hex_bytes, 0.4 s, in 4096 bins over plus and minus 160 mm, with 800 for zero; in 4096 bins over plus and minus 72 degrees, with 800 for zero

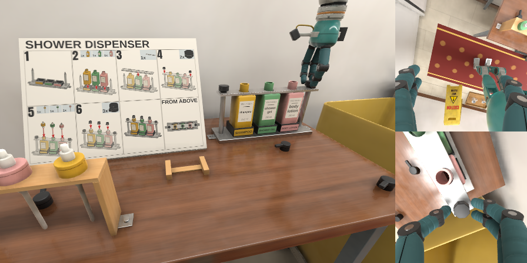R 327 105 532, 0 100 1, 21 -1 98, 32, tips 0 -25 145, 12 24 146, -12 24 147. L -445 -89 -54, 0 100 0, 89 0 45, 126, tips 0 75 145, 12 -74 147, -12 -74 147. Base. Head -27 27. Camera 263, 0 45 89, 100 0 0

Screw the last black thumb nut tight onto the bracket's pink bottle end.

7F98008038088007E8D1B8008418008007D28018007AD801800800800800800800000800800800800800800800800800800800800800800
